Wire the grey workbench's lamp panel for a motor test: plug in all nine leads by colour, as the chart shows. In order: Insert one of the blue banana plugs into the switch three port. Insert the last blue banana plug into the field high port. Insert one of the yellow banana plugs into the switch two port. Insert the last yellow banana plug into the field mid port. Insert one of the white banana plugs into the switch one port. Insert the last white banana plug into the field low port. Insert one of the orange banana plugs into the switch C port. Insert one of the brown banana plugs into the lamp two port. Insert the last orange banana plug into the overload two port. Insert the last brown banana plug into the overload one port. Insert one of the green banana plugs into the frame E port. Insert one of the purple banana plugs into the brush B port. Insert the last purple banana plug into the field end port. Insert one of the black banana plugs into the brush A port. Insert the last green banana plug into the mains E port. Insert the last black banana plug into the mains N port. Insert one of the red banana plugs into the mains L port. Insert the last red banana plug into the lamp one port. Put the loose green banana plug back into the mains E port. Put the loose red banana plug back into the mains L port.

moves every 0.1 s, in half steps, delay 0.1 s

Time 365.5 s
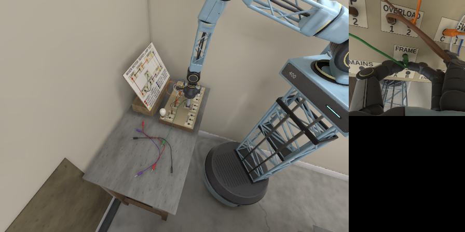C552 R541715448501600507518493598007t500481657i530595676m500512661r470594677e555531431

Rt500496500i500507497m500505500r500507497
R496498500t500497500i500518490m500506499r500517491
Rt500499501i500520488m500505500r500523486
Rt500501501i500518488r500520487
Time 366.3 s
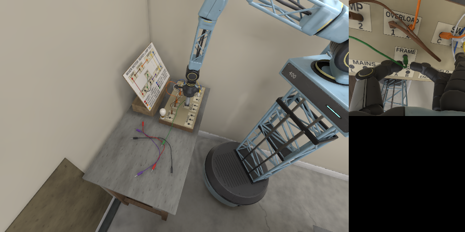C552 R540713448501600507518493598015t500480658i530622659m500518660r470622659e556530431

hold
Ri500501499
Rt500502500m500498500
Rt500505500m500495500r500500499
hold
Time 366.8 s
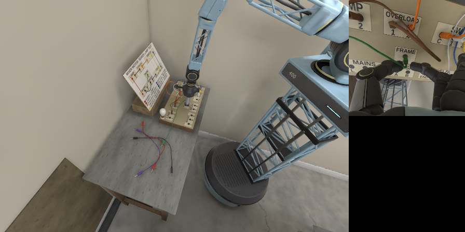C552 R540713448501600507518493598011t500481658i530624657m500516660r470624658e556530431

Rt500505500m500495500r500501499
Rt500504500m500495500
Rt500504500m500495500
Rt500501500m500495500
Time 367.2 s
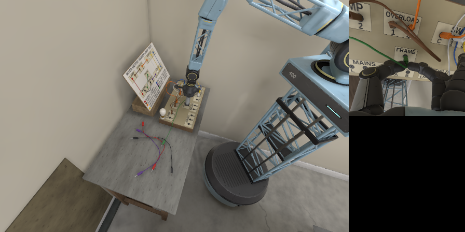C552 R540713448501600507518493598002t500486658i530624657m500511661r470625656e556530431

Rt500503498i500499501m500495497r500498501
Rt500508495i500495504m500486492r500493506
Rt500514491i500493506m500479486r500493506
Rt500515491i500492506m500478485r500492506
